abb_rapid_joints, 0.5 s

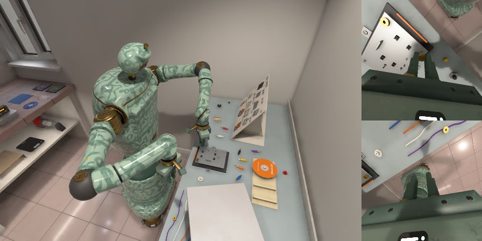R joints 106 73 -94 129 -123 110 38, 388 -309 134, -1 0 -100, -31 -95 0, 21. L joints 113 8 -116 96 123 -77 134, 456 1 62, 0 0 -100, -50 87 0, 15. Torso joints 271. Base. Camera 617 -753 857, -27 73 -63, 95 31 -5
T_ROB_R: MoveAbsJ [106.3,73.0,-94.0,129.0,-122.7,110.0,38.4], vmax, fine, tool0;
T_ROB_R: g_MoveTo 20.8;
T_ROB_L: MoveAbsJ [113.3,7.8,-116.1,95.8,122.9,-76.8,134.3], vmax, fine, tool0;
T_ROB_L: g_MoveTo 14.7;
Set_torso [271.0];
Set_base [0.0,0.0,0.0];

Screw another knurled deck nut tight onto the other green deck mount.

T_ROB_L: MoveAbsJ [111.4,7.4,-117.0,95.2,120.6,-75.5,134.2], vmax, fine, tool0;
T_ROB_L: g_MoveTo 8.4;
